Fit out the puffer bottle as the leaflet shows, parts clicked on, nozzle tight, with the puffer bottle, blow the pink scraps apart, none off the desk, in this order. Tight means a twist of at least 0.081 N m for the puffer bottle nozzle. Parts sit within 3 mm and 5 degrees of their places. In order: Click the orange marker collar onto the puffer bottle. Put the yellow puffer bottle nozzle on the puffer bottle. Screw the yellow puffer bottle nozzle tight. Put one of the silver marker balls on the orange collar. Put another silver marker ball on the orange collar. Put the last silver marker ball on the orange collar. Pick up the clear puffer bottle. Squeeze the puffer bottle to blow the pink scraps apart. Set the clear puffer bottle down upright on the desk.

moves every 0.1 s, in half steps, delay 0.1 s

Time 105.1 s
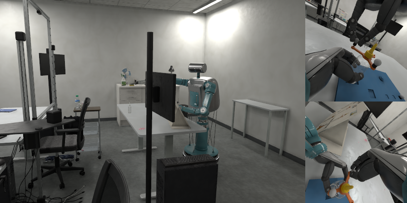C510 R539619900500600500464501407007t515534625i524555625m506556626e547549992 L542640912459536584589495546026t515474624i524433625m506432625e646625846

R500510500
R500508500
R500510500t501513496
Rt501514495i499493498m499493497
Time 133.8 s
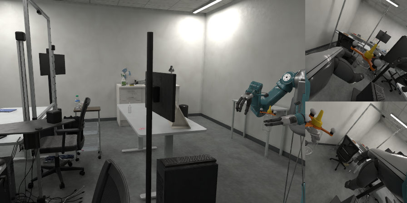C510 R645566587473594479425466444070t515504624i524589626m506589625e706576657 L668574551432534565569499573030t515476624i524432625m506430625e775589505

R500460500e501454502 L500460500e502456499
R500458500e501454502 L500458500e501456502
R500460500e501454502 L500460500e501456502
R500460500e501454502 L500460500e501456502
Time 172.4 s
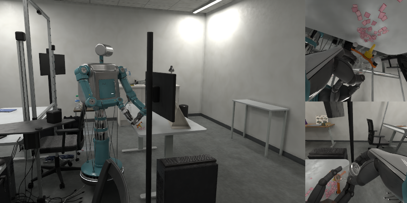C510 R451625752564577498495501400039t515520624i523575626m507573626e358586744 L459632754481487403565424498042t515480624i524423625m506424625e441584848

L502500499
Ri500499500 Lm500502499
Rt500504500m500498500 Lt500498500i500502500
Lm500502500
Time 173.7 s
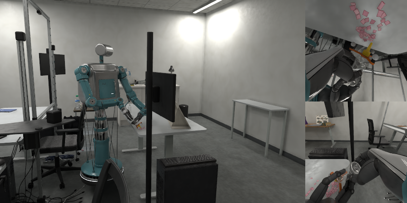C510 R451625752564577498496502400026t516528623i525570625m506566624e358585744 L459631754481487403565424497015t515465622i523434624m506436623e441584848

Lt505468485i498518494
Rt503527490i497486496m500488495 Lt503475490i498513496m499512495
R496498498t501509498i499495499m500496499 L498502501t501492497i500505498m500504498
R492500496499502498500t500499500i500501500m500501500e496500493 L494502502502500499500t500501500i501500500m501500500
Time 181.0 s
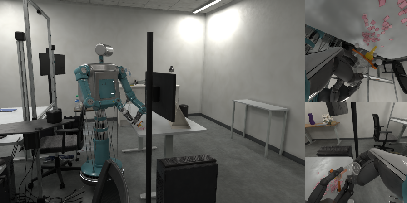C510 R452626753567573512508509401035t515522624i524574625m504569624e354586738 L460632757494496400561420500031t514476624i524429625m505431625e436585858

R507500489503474500500 L498498501501474502500t501502499i500496500m500496500
R508498491502474499500t500503499i500501499e494486455 L498500501501474502500t501502500i500494500m501495500e473506524
R508498491500476500500t500504499m500498499 L500500500501474502500t501502500i500495500m501496500
R509500492501476502500t501502501i500499501m502501501 L500500500501476502500t501500500i500497500
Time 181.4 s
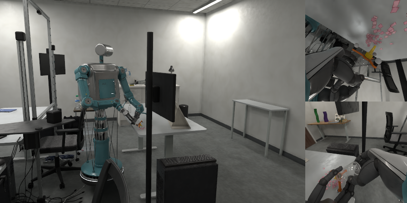C510 R453626752564573525526509404037t515522623i524576624m504571624e352583729 L460632757512497401560421510042t515480624i524423625m506425625e431587863

R508500494503480500500 L501500502500480500500t501496500i500502500m500502500
R505500496502486499500 L501500502500486500500
R502500499i500497500m500498500 Lt500497500i500503500m500503499
hold
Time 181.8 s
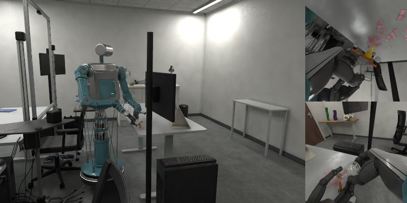C510 R454626751561573532536510407038t515521625i524576626m506572625e352581725 L461632758523497403559421516040t516479624i524423625m506426625e427587864

Lt499498500
Ri500499500m500499500 Lm500502500
Rt500502500
Rt500511498i499495499m500495499 Lt500488498i499506500m500506499
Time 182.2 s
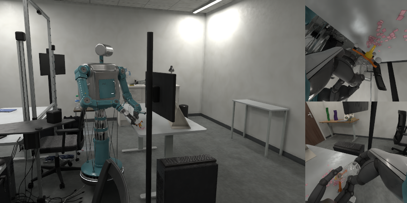C510 R454626751561573532536510407038t515521625i524576626m506572625e352581725 L461632758523497403559421516040t515479625i524423625m506426625e427587864

Rt502524493i498488497m500489496 Lt502474493i499513498m500512496
Rt503536486i498481495m500483493 Lt504462485i498519495m499518493
Rt504536485i498480495m500483493 Li498518495m499517493
Rt504535485i498480494m499483493 Lt504469486i498519495m499518494
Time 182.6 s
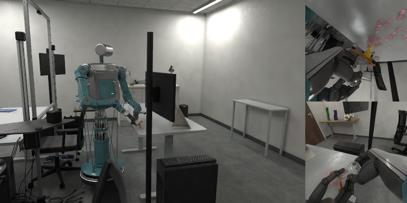C510 R454626752561573532537511408025t515529623i524571625m506566623e352582726 L461632757523497403559421516018t514465622i523432624m506433623e427587864

Rm499485494 L500502503
Ri497481495 Lt505471487i498518495m499517494
Rt505534485m500487495 Lt506468485i498518495m499518493
hold
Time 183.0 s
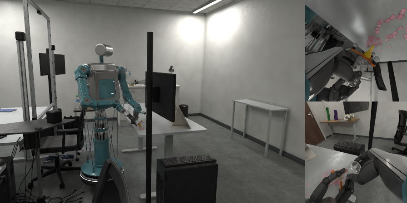C510 R454626752561573533537511408024t514529623i524570625m505564623e352582726 L461632757523497403559421516016t514466622i523435624m505436624e427587864

R501500494t504527490i498486496m500490496 L500500503500498500500t504475489i499513496m500513495
R501500492500498500500t501509498i499495499m500496499 L497500500500496500500t501491497i500504498m501504498
R500500487500494500500t500499500i500501500m500501500 L496500495500494500500t500501500i500499500m500499500
R499500480500488500500i500501500 L494502489500488500500i500499500m500499500
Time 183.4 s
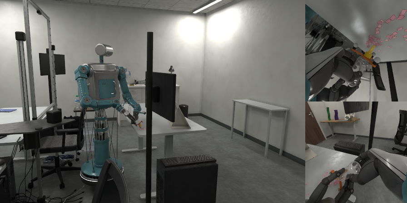C510 R454626751560573534539511408029t514525624i524572625m505567624e351581724 L461632757525498403559421517024t513471624i523431625m506434625e426588864

R499500477500484500500t500501499i500501500m500500499 L492502484502484499500t500497499i499500499m500500499
R499500477499482498500t500502499i500501500m500500499 L490500482502482499500t501495498i499501499m500501499
R499500477500482497500t500502499i500502500m500500499 L492498481499482498500t501500499i500498500m500498499
R501500476502482499500 L492498481499480498500t501502499i500496500m500496499
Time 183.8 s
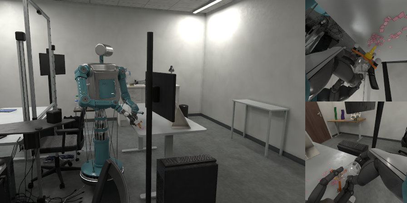C510 R454626746556572541550510414036t514522623i524575625m505570624e349578718 L460632753537497407556420524034t514477624i523427625m505429625e421589862

R501500476502480499500t500503499 L492500481502480499500t501502500i501496500m501496500
R502500477500482500500t500504499m500498499 L493500482502482499500t501501500i501497500
R502500480500484500500t501499501m501502501 L494502484500484500500t501497500i501501500m501500500
R501500486500488500500t501501501i500499500m501501501 L497500490500486500500i500503500m500501500
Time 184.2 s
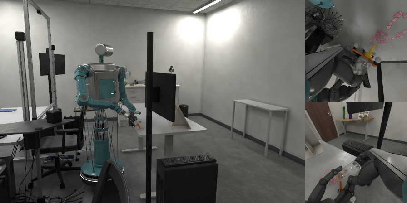C510 R454626742550572548561510421037t514522623i524576625m505571624e349573711 L459632750549497413551420531042t515480624i524422625m506425625e413590857

R500498490499492498500 L496500493502490499500t500497500m500502500
hold
R500500497502498499500m500499500
Re505494493 Lt499497500
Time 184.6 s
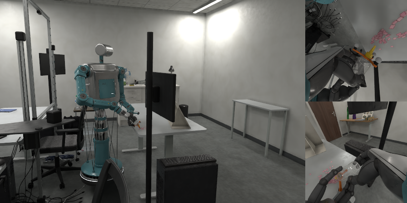C510 R454626741549571550564510424038t515521624i524576625m506572625e349572710 L458632749552498415549419533040t515480624i524424625m506426625e409591855

hold
Rt500503500
hold
Rt501512498i499494500m500495499 L500500500t501488498i499506499m500505499
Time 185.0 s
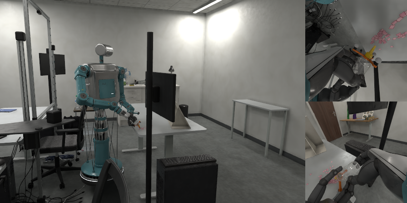C510 R454626741549571550564510424038t515522624i524576625m506572625e349571709 L458632749552498415549420533040t515479624i524424625m506426625e409591855

Rt502525493i498487498m500488496 Lt502474493i499513498m500512497
Rt504537485i498480495m500482493 Lt503463486i498520496m499518494
Rt504534485i498481495m500484493 Lt503466486i498519495m499516494
Rt505534485i498479494m499483494 Lt504469486i498520494m499518493
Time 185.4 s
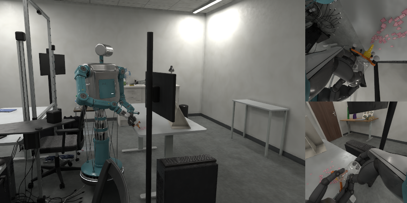C510 R454626741549571551564510424024t514530623i524571625m506565623e349571709 L459632748552497415549420533019t514466622i523431624m506433624e409591855

Rm499485495 Li499519494
Lt505470486i499519494m500517493
Ri497481495 Lt505469486i498518495
hold
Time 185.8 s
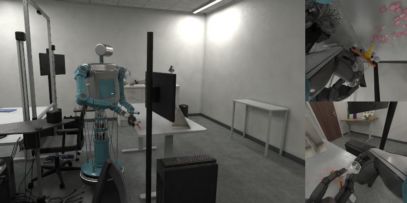C510 R454626741549571551564510424023t514530623i525570625m506564623e349571709 L459632748552498415549420533016t514466622i524435624m507436623e409591855

Rt504526490i498486497m500490496 Lt504475490i498512497m499512496
R499498496498502501500t501509498i499495499m500496499 L496502501500502500500t501491498i500504499m499504499
R496498495498504501500t500499500i500501500m500501500 L494502499500504500500t500501500i501500500m500500499
R493498498500506500500i500501500 L494502499500506500500t500500499i500500499m500499499
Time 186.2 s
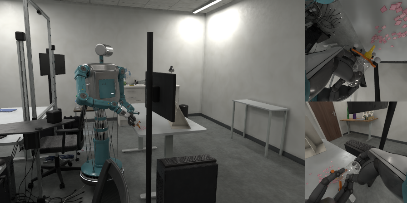C510 R453626740549572550563510423029t514526624i525571625m506567624e349571709 L458632748551497414550420532024t513472624i524431625m507433624e410591855

R492500499500508500500t500501499i500502500m500500499 L493502498500508500500t500497498i500500499m500500499e520498509
R489500499499508498500t500502499i500501500m500500499 L492500496500508500500t500495498i500501499m500500499e523498509
R487500497499510498500t500501499i500502500m500501499 L492500496499510498500t501499499i500498500m500498500e521498506
R487500497500510500500 L491500495499510498500t501501500i500496500m500496500e518498503
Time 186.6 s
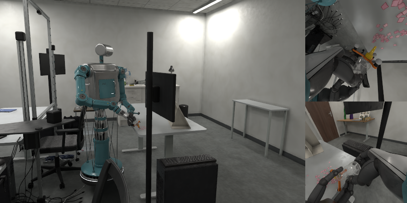C510 R451626740552572546558510419036t514522624i525575625m506570624e346573710 L456632748546497411552420530035t514478624i524427625m507429624e413590857

R487498497500510500500t500503499i500501499 L493502495500510500500t502501500i499496500m500496500
R489500499500508500500m500498499 L493502495500508500500t501500500i499497500m499497500
R490500498499506498500t501500500i499500500m500502501 L495500497500506500500
R493500498500504500500t501501501i499498501 L496500498500504500500t500497500i500502500m500501500
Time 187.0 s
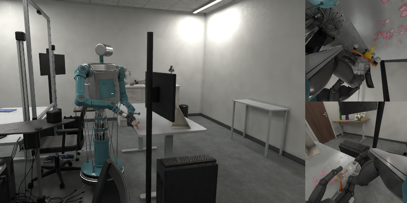C510 R449626739555572543554509416037t514522623i525577624m506572624e344575712 L455632747541497409553420527042t515480624i523422625m506425625e416590857

R496500498500504500500i499498501m500501501 L496500498500504500500i501503500
Lt499497500m500502500
Rm500499500
R498500501t501503499
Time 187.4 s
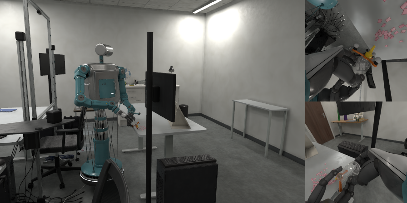C510 R448626739556572542552509415038t514522624i524576626m506572625e343575712 L454632746539497408554420526040t515480624i524423625m506426625e417590857

hold
Rt500502500i500498500
Rt501507499i499495499m500496499 Lt500488498i499506499m500505499
Rt501517496i499490498m500492498 Lt501474493i498513498m500511497
Rt503526492i499486497m500488496 Lt503462486i498520496m500517494
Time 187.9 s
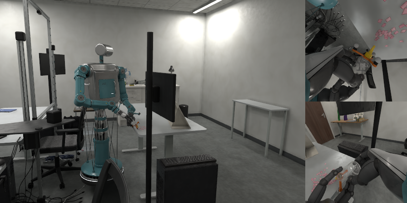C510 R448626739556572542552509415032t514525624i524574625m506570624e343575712 L454632746539497408554420526031t515474623i524426625m506429624e417590857

Rt503525492i499486497m500489497 Lt504466486i498519495m499516494
Rt503524492i498486497m500489497 Lt504470487i498520494m499517494
Rt504528490i498485497m499489497 Li498519494m499517494
Rt505532488i498483496m499488496 Lt505471487i498519495
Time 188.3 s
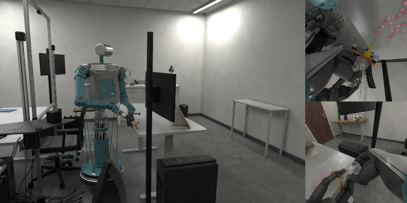C510 R448626739556572542552509415026t513528623i524571625m506566623e343575712 L454632746540497408554420526016t514466622i523433624m506435623e417590857

Rt506535485i498482495m499487495 Lt505469486i498518495m499516494
Lt506468485
Ri497482495m500488495
R503500497t504526490i497486497m500491497 L500500503t504475490i499513496m500512495
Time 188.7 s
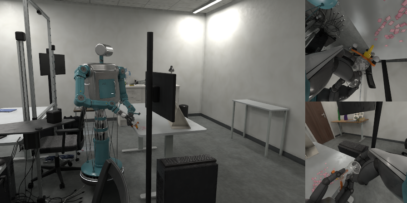C510 R448626740555572542552510415023t513530623i525570625m505564623e343575712 L454632746540497408554420526016t513466623i523434624m505436624e417590857

R506500498t501509498i499495499m500497499 L504500502t501491498i500505499m500504499
R511500501t500499500i501500500m500501500 L508500504t500501500i500499500m500499500
R517500504t500499500i501501500 L515500506
R521500506i500501500m500500499 L521498506500500497500t500497498i499501499m500500499
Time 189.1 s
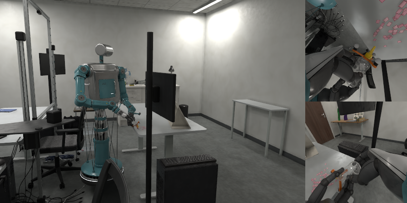C510 R450626740556572542552509415031t513524624i525573625m505568624e345575713 L456632747540497408554420526029t513475624i523429625m505432625e418590857

R525500508500500497500t500501499i500501499m500500499 L526498507t500495498i499501499m500501499
R528500508t500501499i500502499m500500499 L529500507t500500499i500498500m500497499
R530502509500500497500i500501500 L529500507t501502500i500496500m500496500
R529502507t500503499 L529500507502500499500t502502500i501496500m501496500
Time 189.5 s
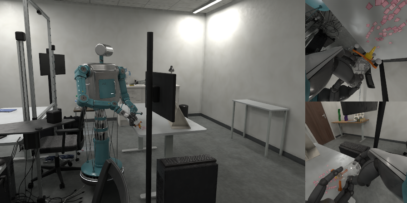C510 R456626741557571542552509415036t513522623i525576625m505570624e349576715 L462632748540496408553419526038t514479624i523425625m505427625e422589858

R525500508 L526500507t502501500m501497500
R521500506502498499500 L522500508t501499500m501499500
R517500504t502499501i498500500m501502501 L517500504502498499500t500496500i500502500m500502500
R513500503t502501501i498498500m501501501 L513500503t499496500i500503500
